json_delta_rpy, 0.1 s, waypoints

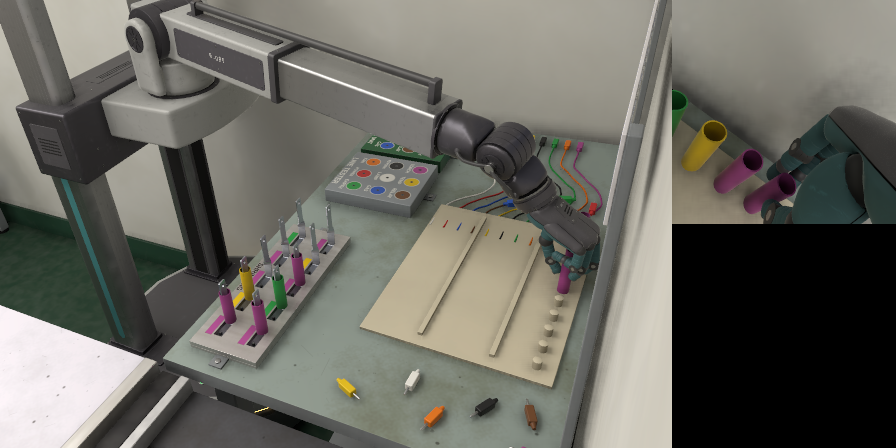R 929 -171 854, 0 0 -100, 100 -1 0, 13, tips 15 32 121, 24 61 123, 7 59 122, -9 31 78, -18 32 69. Base. Camera 997 -1015 1517, -41 71 -57, 89 45 -7

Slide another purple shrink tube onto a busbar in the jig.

{"arm": {"position": {"x": -0.1, "y": 0.1, "z": 1.9}, "grip": 0.00, "thumb": {"thumb_x": 0.8, "thumb_y": 10.5, "thumb_z": -3.4}, "index": {"index_x": -1.6, "index_y": -7.1, "index_z": -2.0}, "middle": {"middle_x": -1.0, "middle_y": -4.5, "middle_z": -1.7}, "ring": {"ring_x": 0.5, "ring_y": -1.1, "ring_z": -3.2}, "little": {"little_x": 1.6, "little_y": -0.9, "little_z": -3.2}}, "base": {"forward": -0.6, "left": 0.0, "turn_left": 0.0}}
